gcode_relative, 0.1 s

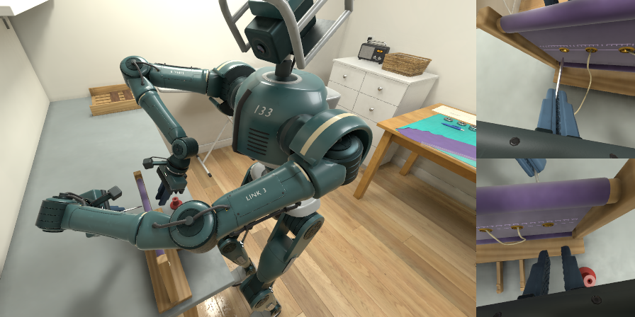R 372 -110 124, 47 -6 -88, 10 -99 12, 17. L 494 -94 143, -43 -50 -75, 2 83 -56, 2. Base. Camera 413 451 685, -40 -69 -60, -87 48 3

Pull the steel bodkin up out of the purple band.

T1 G91 G1 X0.6 Y0.0 Z-1.6
T2 G91 G1 X0.0 Y0.0 Z0.0 A0.0 B0.0 C0.0 S0.4
